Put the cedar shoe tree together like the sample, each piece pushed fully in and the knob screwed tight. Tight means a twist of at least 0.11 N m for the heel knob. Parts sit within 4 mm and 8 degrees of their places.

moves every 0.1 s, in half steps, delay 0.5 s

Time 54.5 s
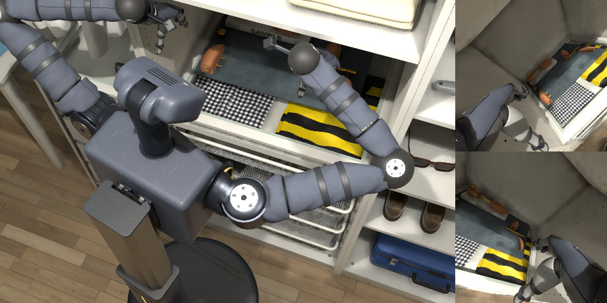C560 R547785471500600500556500583096t515488623i521606624m504606625r487607622l472604602e582764391 L453778505500600500445500417096t515512623i521394624m504394625r487393622l472396602e357729484

hold
B496500497
B485500490
B470501480
B456501470
R493492481 B447502465
L494494486 B442502462
B441502461
B446502464
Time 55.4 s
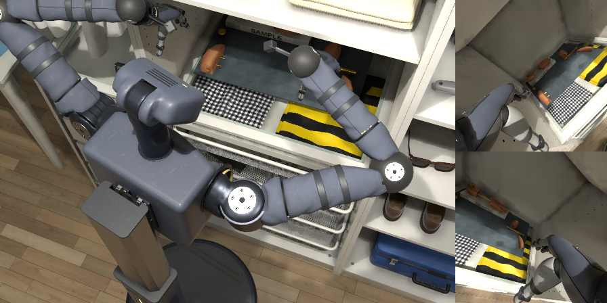C560 R547786465500600499558501581096t515488623i521606624m504606625r487607622l472604602e578764382 L453779502500600499442499418096t515512623i521394624m504394625r487393622l472396602e357729481

B455501469
B467501479
B481500489
R506504508 B493500492
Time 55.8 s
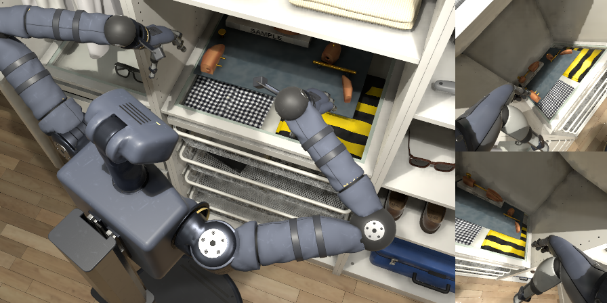C560 R538785431500600500567500575096t515488623i521606624m504606625r487607622l472604602e562764348 L450778478500600500434500425096t515512623i521394624m504394625r487393622l472396602e352729472

B497500484
B494500466
L502500499 B489501449
R497496487 B486501438
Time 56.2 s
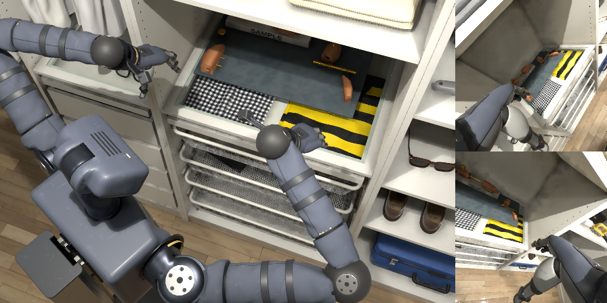C560 R531785412500600500572500570096t515488623i521606624m504606625r487607622l472604602e549764328 L446778465500600501428501430096t515512623i521394624m504394625r487393622l472396602e349729466

B485501434
R498498493 L499498496 B486501435
B487501441
R502502509 B490501452
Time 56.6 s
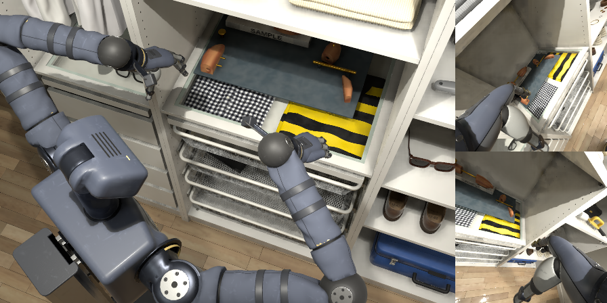C560 R535786403500600499578501563096t515488623i521606624m504606625r487607622l472604602e544764315 L455779463500600499423500437096t515512623i521394624m504394625r487393622l472396602e357729469

B493501468
L498500501 B497500486
R499500504 L496500501
hold
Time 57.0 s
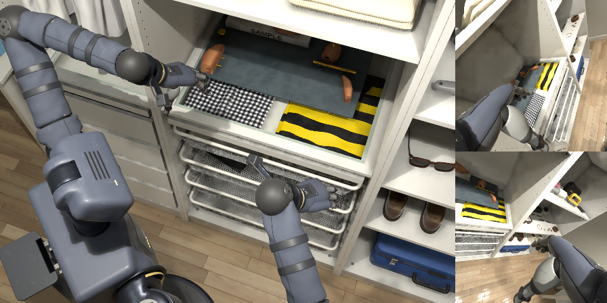C560 R535785373500600500588500547096t515488623i521606624m504606625r487607622l472604602e528764287 L468778448500600500412500453096t515512623i521394624m504394625r487393622l472396602e374729475

hold
hold
hold
hold
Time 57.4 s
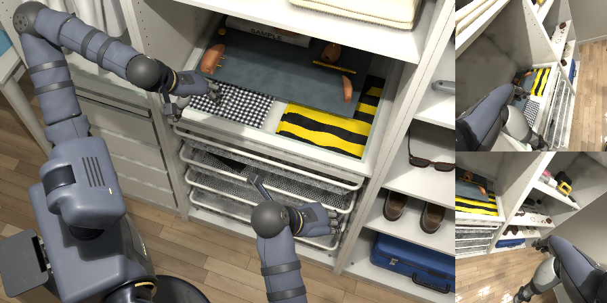C560 R534785365500600500591500542096t515488623i521606624m504606625r487607622l472604602e522764279 L472778444500600500409500458096t515512623i521394624m504394625r487393622l472396602e379729476

R498496499 L499496498
R499484502e500484500 L499484502e500484500
R499468502e500466500 L501468502e500466500
R500456500e500458500 L500458500e500456500
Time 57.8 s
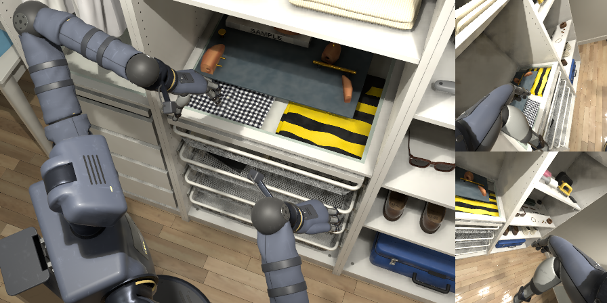C560 R534786366500600500591500542096t515488623i521606624m504606625r487607622l472604602e522764280 L472778445500600500409500458096t515512623i521394624m504394625r487393622l472396602e379730476

R499458498e500458500 L499458498e500458500
R501468498e500466500 L499466498e499466502
R500484500e501482498 L500484500e499482502
hold
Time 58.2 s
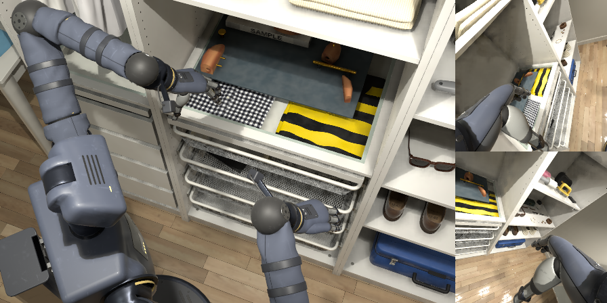C560 R534782366500600500591500542096t515488623i521606624m504606625r487607622l472604602e522760280 L472774445500600500409500458096t515512623i521394624m504394625r487393622l472396602e379726476

hold
hold
hold
hold
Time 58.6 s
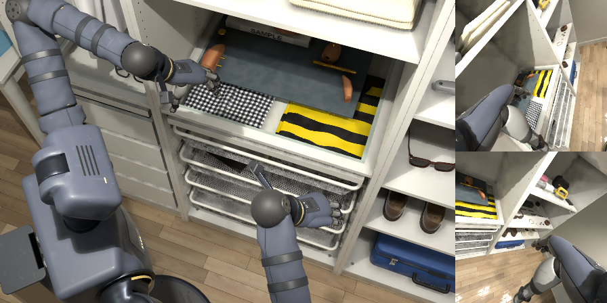C560 R534775366500600500591500542096t515488623i521606624m504606625r487607622l472604602e522753280 L471768444500600500409500458096t515512623i521394624m504394625r487393622l472396602e379719476

hold
R499500504503502503500
R495502509509504507500
R492504512512506510500
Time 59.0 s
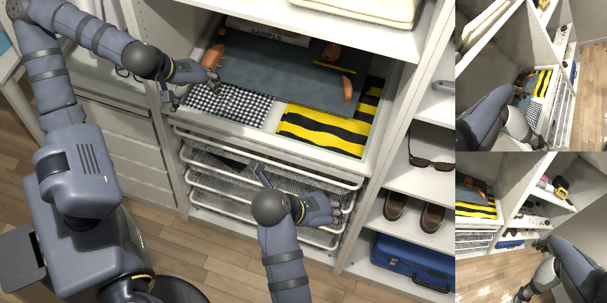C560 R534775366500600500591500542096t515488623i521606624m504606625r487607622l472604602e522754280 L472768444500600500409500458096t515512623i521394624m504394625r487393622l472396602e379719476

R489506516515508513500
R488506522520510516500
R484504527523512521500
R481502530526514526500
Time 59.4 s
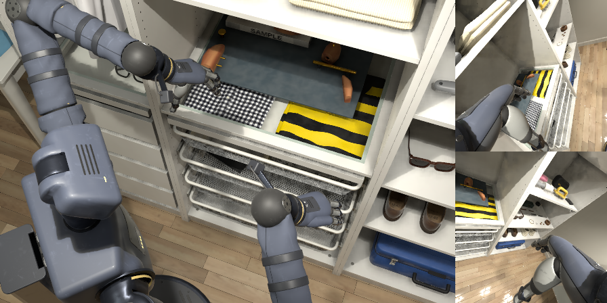C560 R534775367498600503591501541096t515488623i521606624m504606625r487607622l472604602e522754280 L472768444500600500409500458096t515512623i521394624m504394625r487393622l472396602e379719476

R479502531529516529500e500514494
R478500533532520534500e500516494
R476494535535522539500e500518494
R475490539537524546500
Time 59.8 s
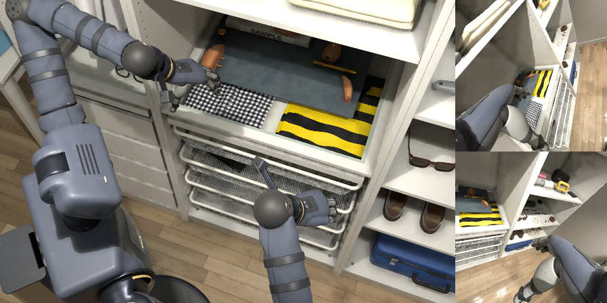C560 R531776372487598517594507534096t515488623i521606624m504606625r487607622l472604602e523757280 L472768444500600500409500458096t515512623i521394624m504394625r487393622l472396602e379719476

R477488539538528550500
R477482537538530556500
R480478536537532562500
R483472533537534568500
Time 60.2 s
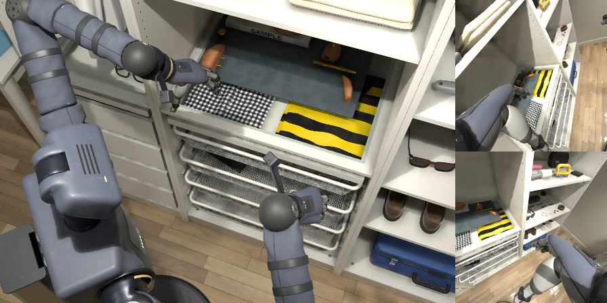C560 R525776381468585542594523524096t515488623i521606624m504606625r487607622l472604602e523760279 L472768444500600500409500458096t515512623i521394624m504394625r487393622l472396602e379719476

R488466530535534574500
R493462525534534580500
R499460520534534586500
R504458516533534592500
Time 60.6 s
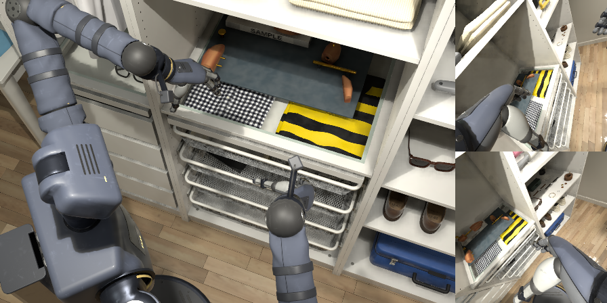C560 R520771390453552571582554515096t515488623i521606624m504606625r487607622l472604602e523766279 L472768444500600500409500458096t515512623i521394624m504394625r487393622l472396602e379719476

R511456513531530598500
R516454509531526604500
R520454503532524610500
R525452499534518617500
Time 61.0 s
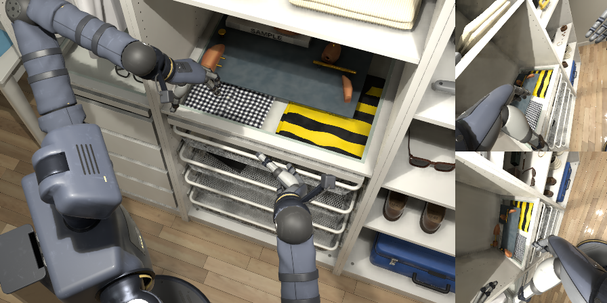C560 R518761397458502591543588518096t515488623i521606624m504606625r487607622l472604602e522773277 L472768444500600500409500458096t515512623i521394624m504394625r487393622l472396602e379719476

R530450496538512625500
R535450493543506630500
R538454490546502625500
R543466487548500617500
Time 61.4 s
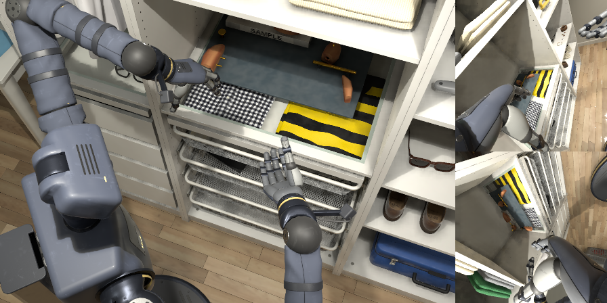C560 R523749399494460592476590537096t515488623i521606624m504606625r487607622l472604602e521779275 L472768444500600500409500458096t515512623i521394624m504394625r487393622l472396602e379719476

R547478486547500608500
R552496485544500602500
R554514484540502596500
R556534486536506593500
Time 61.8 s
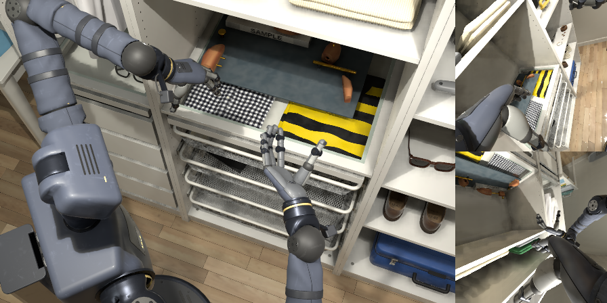C560 R532738397544452576422522559096t515488623i521606624m504606625r487607622l472604602e519787275 L472768444500600500409500458096t515512623i521394624m504394625r487393622l472396602e379719476

R553552488531508590500
R549570489525510588500
R542584489520512586500
R534598489514514583500
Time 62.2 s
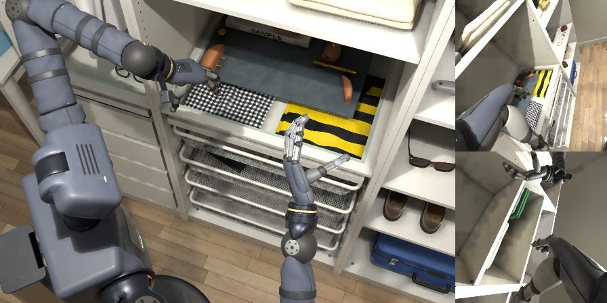C560 R545738393574477563437444553096t515488623i521606624m504606625r487607622l472604602e517797278 L472768444500600500409500458096t515512623i521394624m504394625r487393622l472396602e379719476

R527610487508516577500e484538514
R519618484499518572500e482538514
R511624482490516568500e482534512
R504628478483514562500e481532509
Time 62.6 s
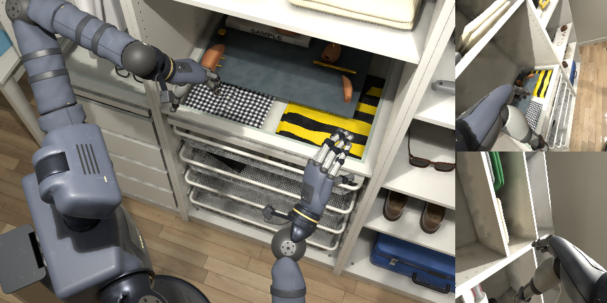C560 R556754390581518557491409540096t515488623i521606624m504606625r487607622l472604602e515805281 L472768444500600500409500458096t515512623i521394624m504394625r487393622l472396602e379719476

R497630474476514558500e481530507
R490626470471510552500e481528507
R482616468468504547500e480526505
R477604469468498541500e482522503
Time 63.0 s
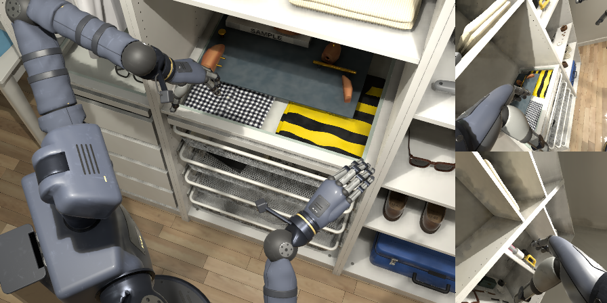C560 R560781386566558548545419537096t515488623i521606624m504606625r487607622l472604602e511813284 L472768444500600500409500458096t515512623i521394624m504394625r487393622l472396602e379719476

R475588470470494535500e485518502
R475574472473492530500e485516502
R475558477479492523500e487514501
R478546481483492518500e489510501
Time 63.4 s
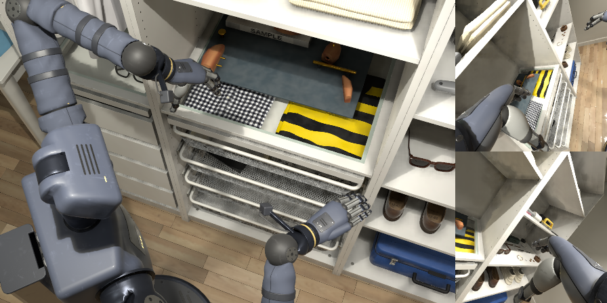C560 R557809379539587529574451546096t515488623i521606624m504606625r487607622l472604602e506820285 L472768444500600500409500458096t515512623i521394624m504394625r487393622l472396602e379719476

R481534484487492515500e493508502
R486522490490494512500e496504501
R493512494e498502501
hold
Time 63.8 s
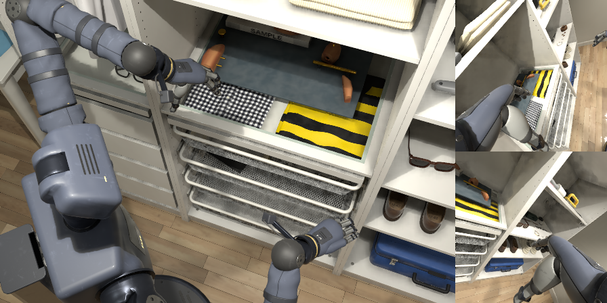C560 R551826373517598513580478557096t515488623i521606624m504606625r487607622l472604602e503824285 L472768444500600500409500458096t515512623i521394624m504394625r487393622l472396602e379719476

R500500500
hold
hold
hold
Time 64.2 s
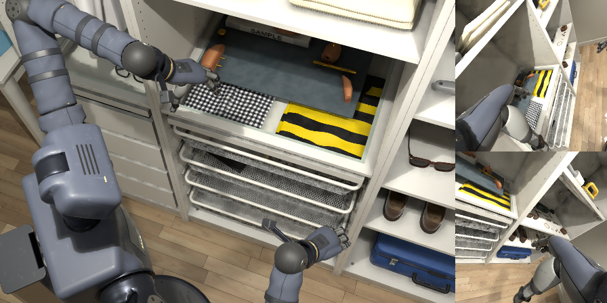C560 R547831370508599506578489561096t515488623i521606624m504606625r487607622l472604602e502825285 L472768444500600500409500458096t515512623i521394624m504394625r487393622l472396602e379719476

Rr500498500
Ri501500500m501500500r500475500l501490505
Ri502500500m502500500r501445484l504460505
Ri502500500r502442459l507438483
Rr502464447l506450456
Rl503478457
Rl500499475
Rr500500496l500500494
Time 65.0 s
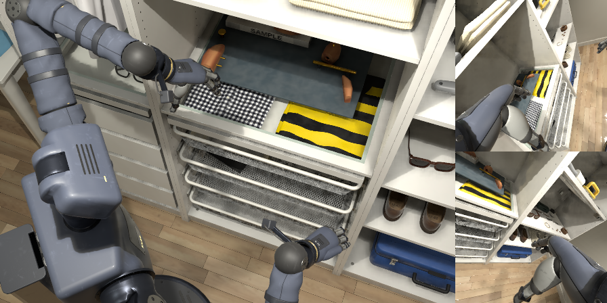C560 R547832370508599507578489561096t515488623i522606624m505606625r487589622l473597606e501825285 L472768444500600500409500458096t515512623i521394624m504394625r487393622l472396602e379719476

Rl500500498
Rl501500498 L501502504
L503506511497500497500
L504512522493498496500
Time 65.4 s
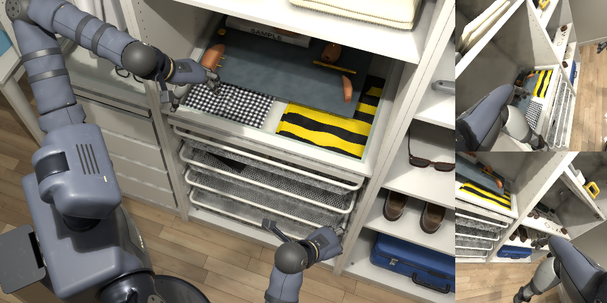C560 R547831370508599507579489561096t515488623i523606624m506606625r490540568l479538565e501825285 L472768444500600500409500458096t515512623i521394624m504394625r487393622l472396602e379719476

L505518535491498493500
L507526543490498491500
L509538550488496490500
L508550554488496490500
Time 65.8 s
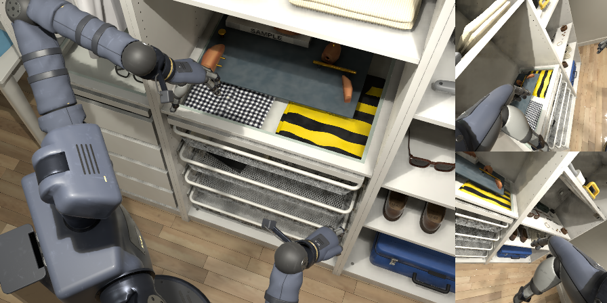C560 R547831370508599507579489561096t515488623i523606624m506606625r490540566l479539561e501825285 L472768445500600500409500458096t515512623i521394624m504394625r487393622l472396602e379720477

L508560552486496490500
L507570550484496489500
L507580543484496489500
L505590535486496490500
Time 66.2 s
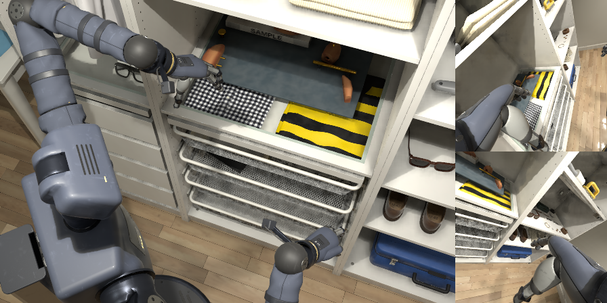C560 R547831370508599507578489561096t515488623i523606624m506606625r490540566l479539560e501825285 L473773452506600493410502456096t515512623i521394624m504394625r487393622l472396602e376732483

L504594524486496492500
L503594513486496492500
L504592501488496492500e485614486
L503586490488498492500e489602478
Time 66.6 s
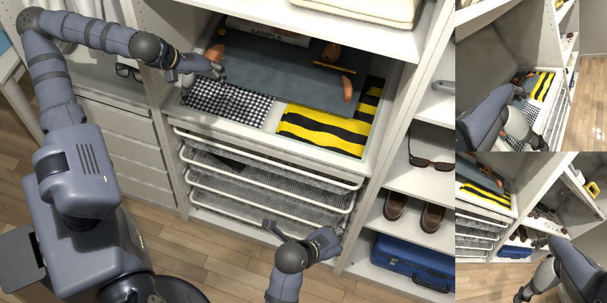C560 R547832370508599507578489561096t515488623i523606624m506606625r490540566l479539560e501825285 L476786463513597481412503454096t515512623i521394624m504394625r487393622l472396602e371754489

L502574484489500495500e492588477
L503564482491500495500e494576476
L505550483493500496500e498562477
L502538484495500496500e497544481
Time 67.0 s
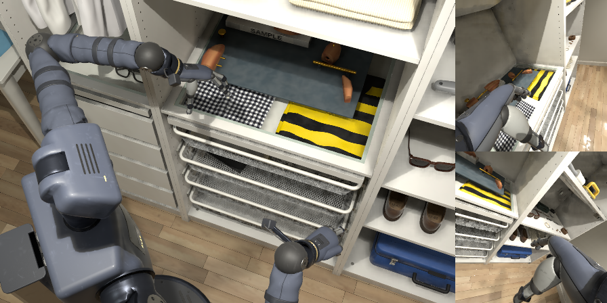C560 R547832370508599507578489561096t515488623i523606624m506606625r490540566l479539560e501825285 L477807467520594471413503451096t515512623i521394624m504394625r487393622l472396602e368780488

L501522488e497526487
L500510494
hold
hold
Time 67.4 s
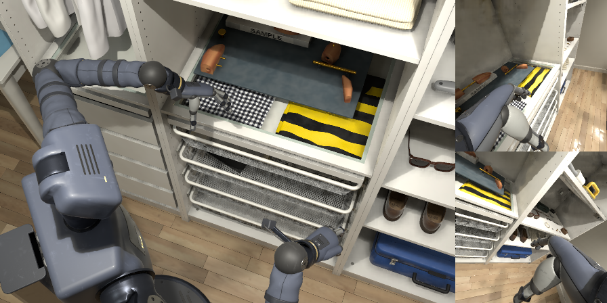C560 R547831370508599507578489561096t515488623i523606624m506606625r490540566l479539560e502825285 L478822464523590464413503450096t515512623i521394624m504394625r487393622l472396602e367796483

hold
L500502500
L501508496498500499500
L501520490496500499500e499524489
